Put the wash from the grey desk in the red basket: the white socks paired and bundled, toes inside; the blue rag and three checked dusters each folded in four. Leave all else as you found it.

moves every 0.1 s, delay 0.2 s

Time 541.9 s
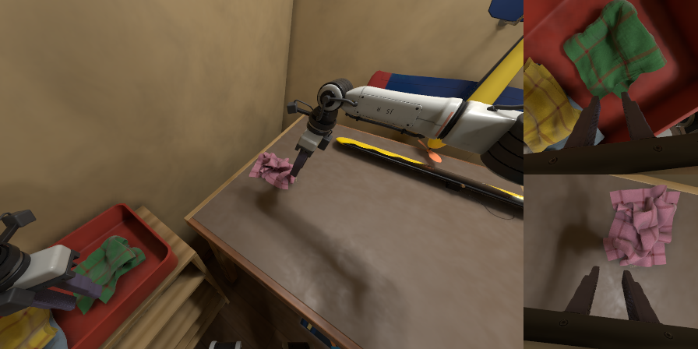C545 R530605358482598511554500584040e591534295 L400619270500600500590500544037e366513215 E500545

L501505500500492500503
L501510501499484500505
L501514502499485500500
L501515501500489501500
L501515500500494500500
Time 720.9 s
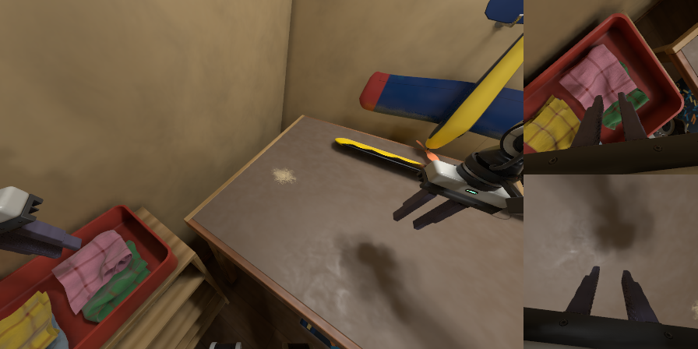C545 R594603308487599506410486542039e636537237 L392597287510598514592485536026e369569214 E500545

L493499478504513499500e511508473
L493501478505513500500e512505472
L494503477506514501500e515506468
L494505475507514502500e520506464
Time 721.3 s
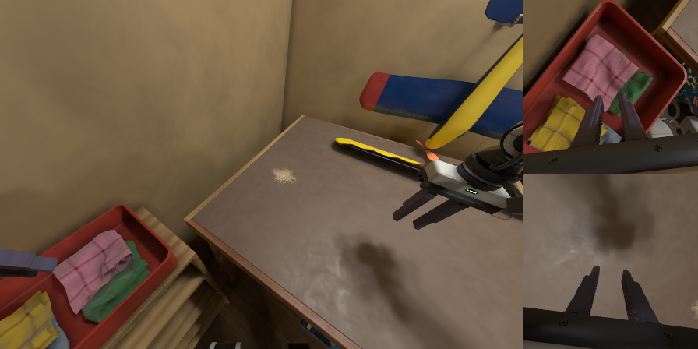C545 R594603308487599506410486542039e636537237 L389597277517597520597480515026e375574201 E500545

L494507474508514502500e525503459
L494509473510515501500e531506460
L494510473511515500500e536510464
L495511474511514500500e536505466
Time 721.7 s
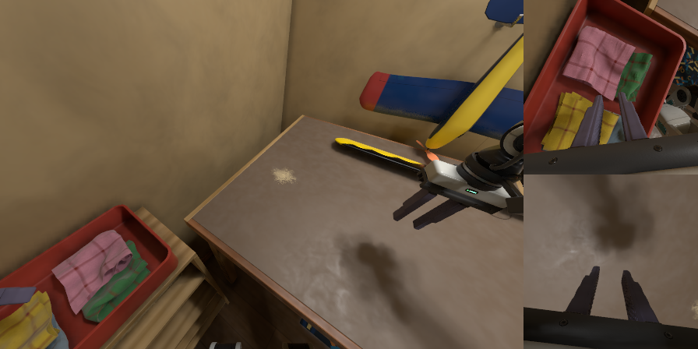C545 R594603308487599506410486542039e636537237 L386600264521593530598482487026e386577184 E500545

L495512474510514499500e534503472
L496511476510513499500
L496510479509512499500
L497509481507510498500
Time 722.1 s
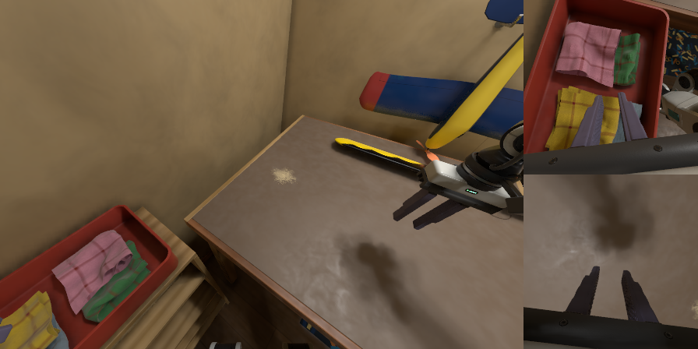C545 R594603308487599506410486542039e636537237 L384605254528588539593484467026e402580172 E500545

L497507484506509498500
L498504490504506499500
L499502496
hold
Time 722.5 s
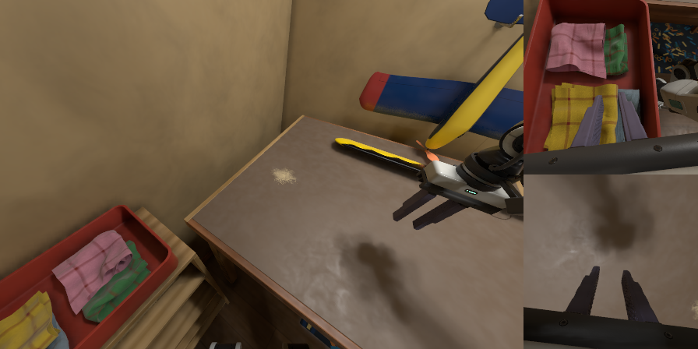C545 R594603308487599506410486542039e636537237 L382608247536583543588486454026e407582170 E500545

hold
L500501499499500501486
L502505491496502503500
L504511482492505505474
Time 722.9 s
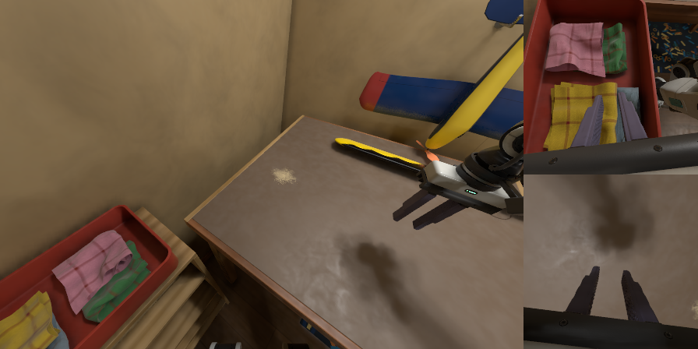C545 R594603308487599506410486542039e636537237 L382608246535584542588486454026e408582170 E500545

L505516478489507508500
L504520477488507509500
L502522480487507510500
L500522484488507510500
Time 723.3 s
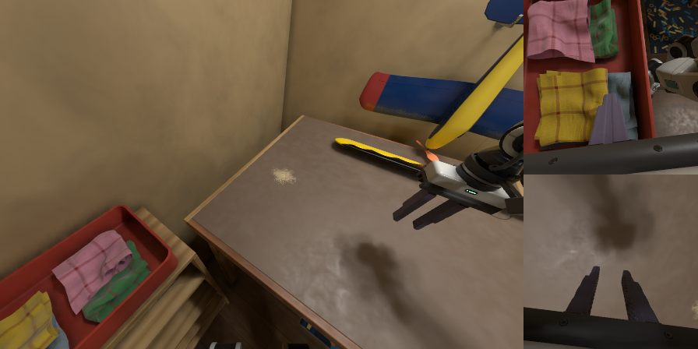C545 R594604308487599506410486542039e636537237 L384616236528593524584488447000e410579166 E500545

L500513492493505506500
L500504497
hold
hold
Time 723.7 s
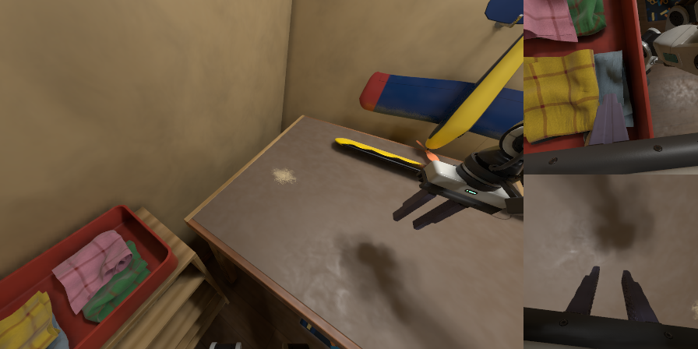C545 R594603308487599506410486542039e636537237 L384621233522597514582490443000e410577164 E500545

L499509501500500501500
L498518502499500502500
L498520502499500502500
L498517501499500502500
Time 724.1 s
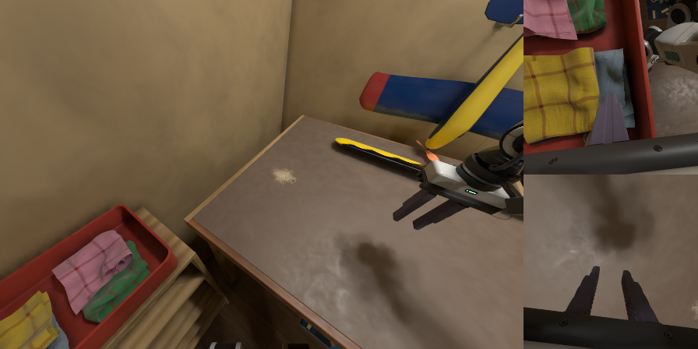C545 R594603308487599506410486542039e636537237 L384626234520597513582490443000e411578164 E500545

L498510497498500502500
L498504492498500502500
L498501488498500502500
L498500486
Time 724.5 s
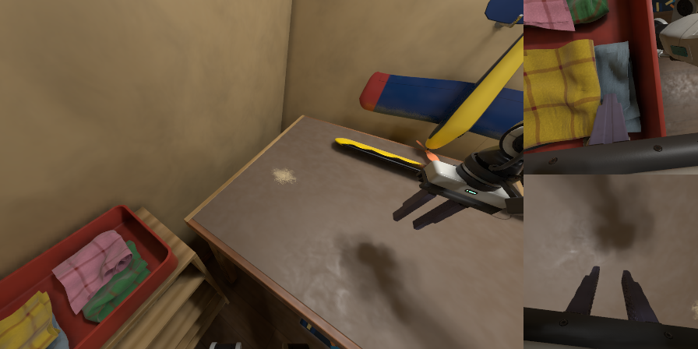C545 R594603308487599506410486542039e636537237 L383630232518598511582491444000e413578164 E500545

L498500486
L498501485
L498501487
L499501491
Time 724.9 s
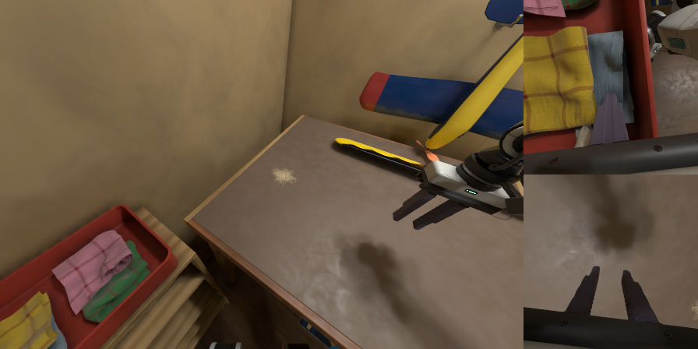C545 R594604308487599506410486542039e636537237 L382630225517598510582492444000e417576161 E500545

L499502495
L499502497
hold
hold
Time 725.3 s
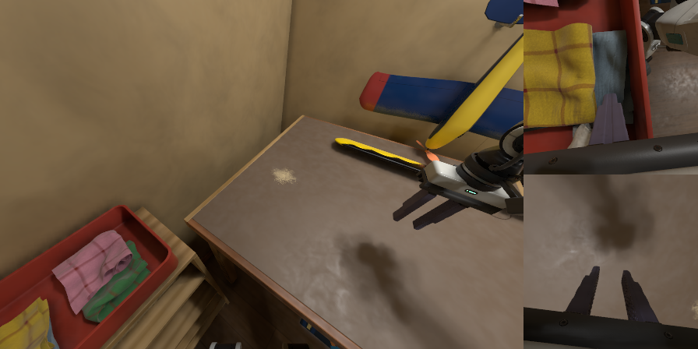C545 R594604308487599506410486542039e636537237 L381631223517598510582492444000e419575160 E500545

L500501500
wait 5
L500486502
L499472504
L501468509
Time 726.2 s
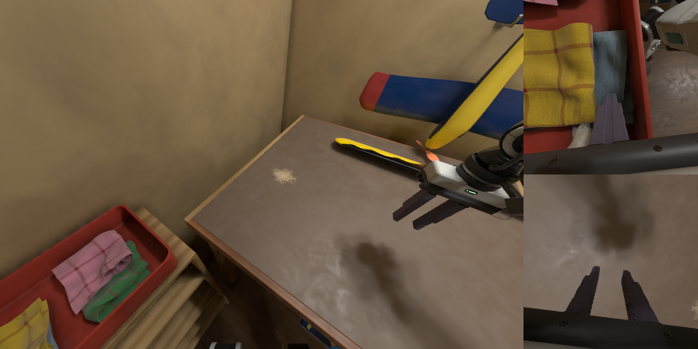C545 R594603308487599506410486542039e636537237 L381626224517598510582492444000e418574160 E500545

L503470515500500498500e477498508
L504473519500500496500
L504478519501500496500
L503488512
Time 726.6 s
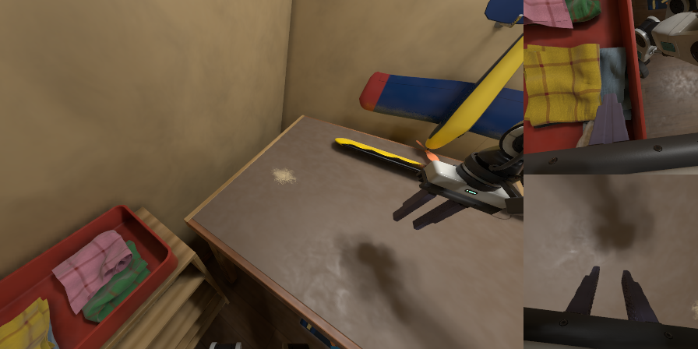C545 R594603308487599506410486542039e636537237 L383613230520598510582489444000e408572163 E500545

L501496504500500499500
hold
hold
hold
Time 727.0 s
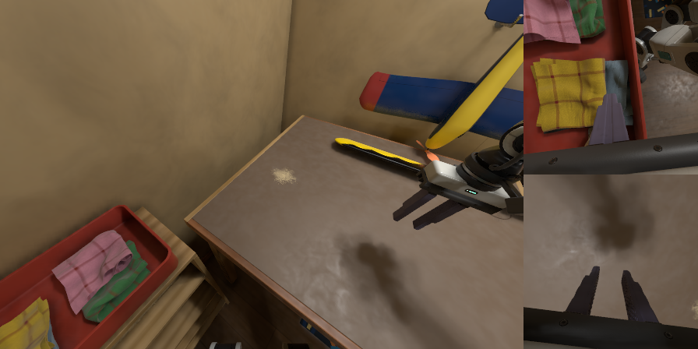C545 R594603308487599506410486542039e636537237 L383611232521597510582488444000e404572165 E500545

hold
hold
L500501500
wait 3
L498510496498500501500
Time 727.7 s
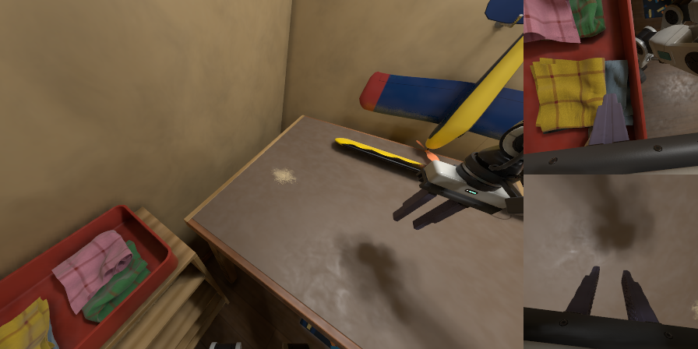C545 R594603308487599506410486542039e636537237 L383612232521597510582488444000e404572164 E500545

L496520492496500501500
L495525490495501502500
L496526491494501503500
L498524493494501504500
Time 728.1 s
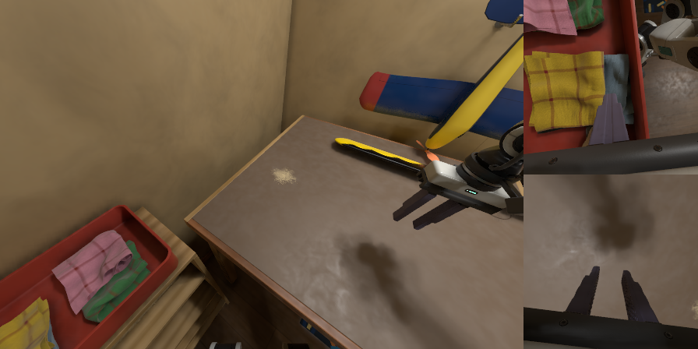C545 R594603308487599506410486542039e636537237 L382619230520598505582487444000e406572164 E500545

L499520494494501505500
L500511494
L500504492499500501500
L500501490
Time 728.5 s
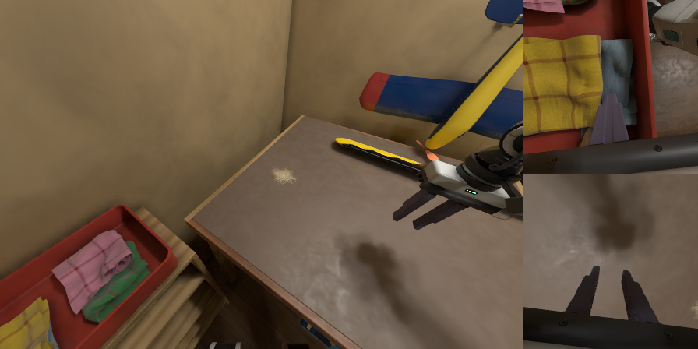C545 R594603308487599506410486542039e636537237 L381627226514599497582486444000e407572163 E500545

L500500488
L499500488
L499501490
L499502492
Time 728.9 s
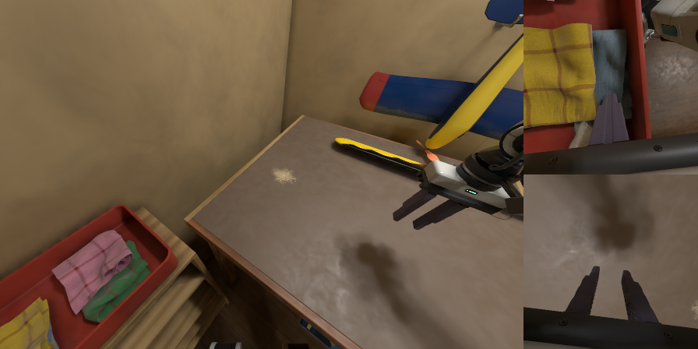C545 R594603308487599506410486542039e636537237 L381628222514599497582487444000e411570160 E500545

L499502493
L500504496
L500506499
hold
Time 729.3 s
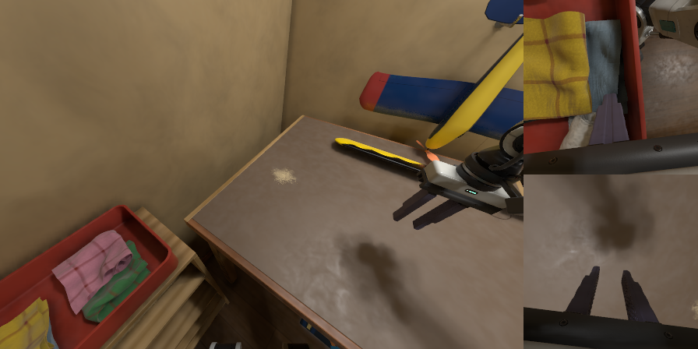C545 R594603308487599506410486542039e636537237 L381629219514599497582487444000e413570159 E500545

L500502500
L500501500
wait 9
L500489501
L500477502
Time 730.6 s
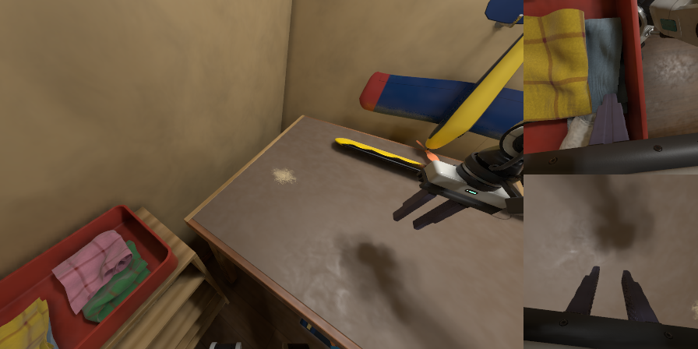C545 R594603308487599506410486542039e636537237 L381630219514599497582487444000e414570159 E500545

L500473504
L500473508501500499500
L500475515504499497500
L501478520507499496500
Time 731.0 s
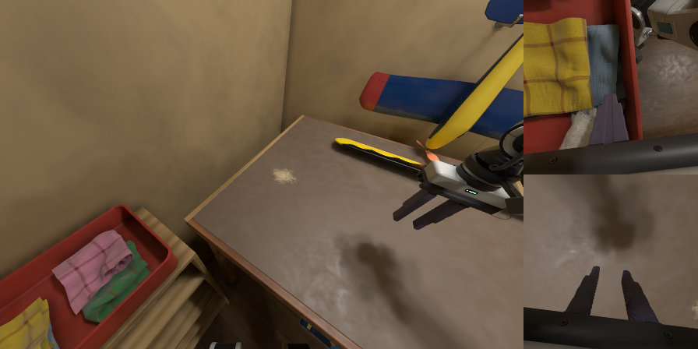C545 R594603308487599506410486542039e636537237 L381620220514599497582487444000e409567160 E500545

L501482521508499496500
L501485519508499496500
L501492512505500497500
L501498504
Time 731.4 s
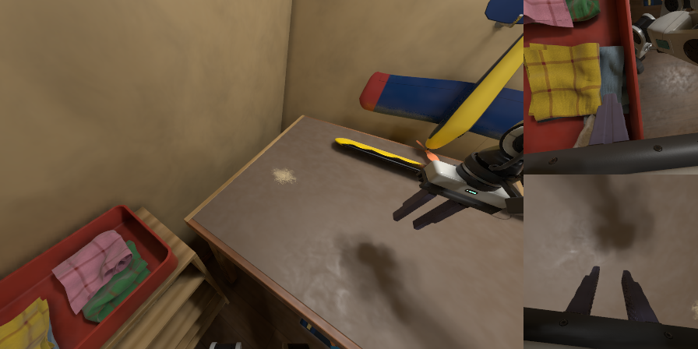C545 R594603308487599506410486542039e636537237 L381610230520598509582488444000e405569163 E500545

hold
hold
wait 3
L501482504500499500521
L502465509500499500537
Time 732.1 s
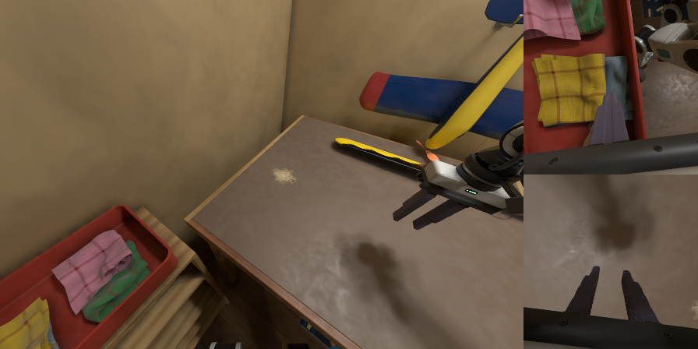C545 R594603308487599506410486542039e636537237 L381610231521597510582488443000e404569163 E500545

L504463514
L507466518501501500539
L510468524502500500500
L512470529502500499514
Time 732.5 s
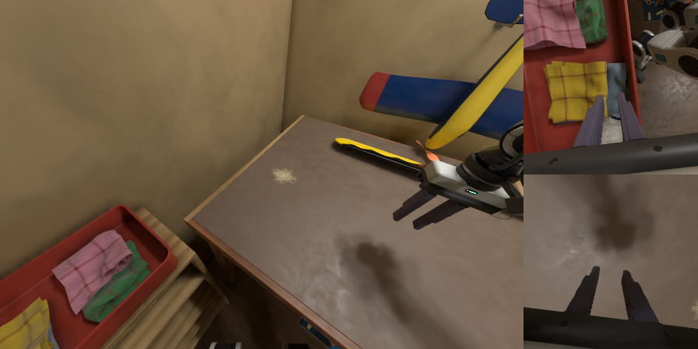C545 R594603308487599506410486542039e636537237 L383596235521597511582489444044e394564168 E500545

L514473532502500499500
L514476531503500499515
L512480527503500499500
L510485521503500500500e483498522
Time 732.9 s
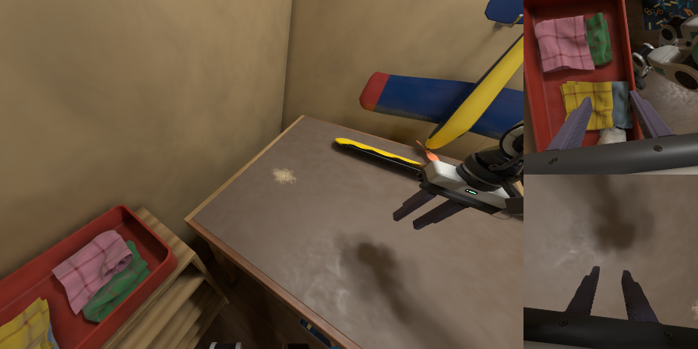C545 R594603308487599506410486542039e636537237 L389582250521597514582491443080e381558178 E500545

L505491512e490504515
hold
L500500500
hold
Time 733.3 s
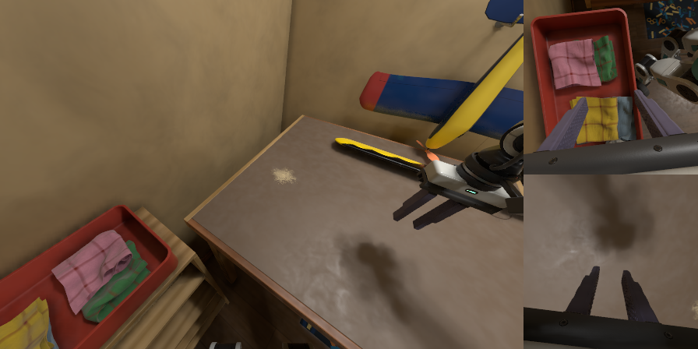C545 R594603308487599506410486542039e636537237 L392577256521596516582492443080e376558184 E500545

hold
hold
hold
hold
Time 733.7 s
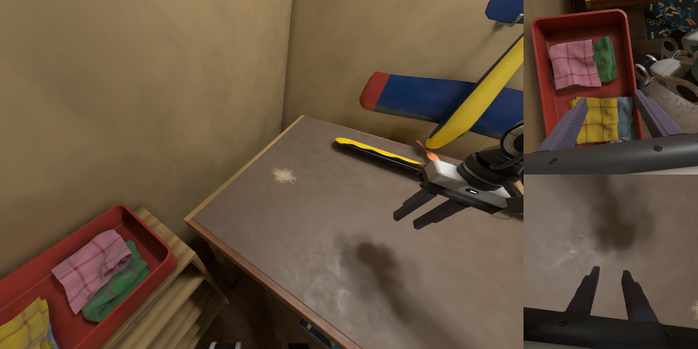C545 R594603308487599506410486542039e636537237 L392578256521596517582492443080e376558184 E500545

hold
hold
hold
hold
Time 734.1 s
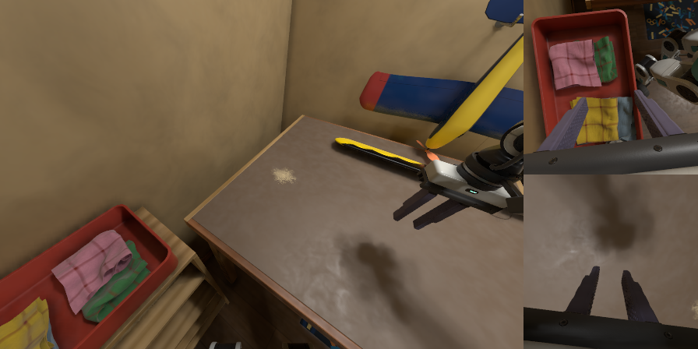C545 R594603308487599506410486542039e636537237 L392578256521596517582492443080e376558184 E500545

hold
hold
hold
hold
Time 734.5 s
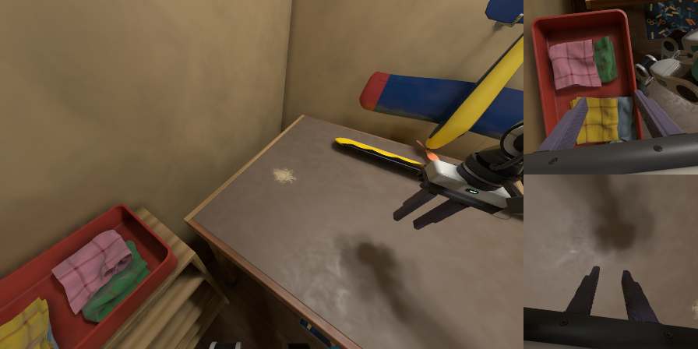C545 R594603308487599506410486542039e636537237 L392578256521596517582492443080e376558184 E500545

done
